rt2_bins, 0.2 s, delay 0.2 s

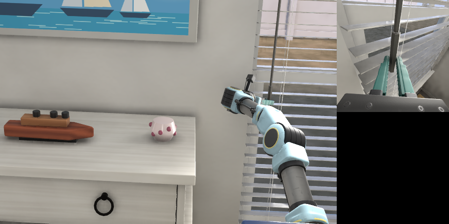R 177 -985 1355, -65 -71 -27, -74 67 0, 15. Camera 500 896 2001, 3 -94 -35, -100 -5 3

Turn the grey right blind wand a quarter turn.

0 127 128 127 128 128 156 254
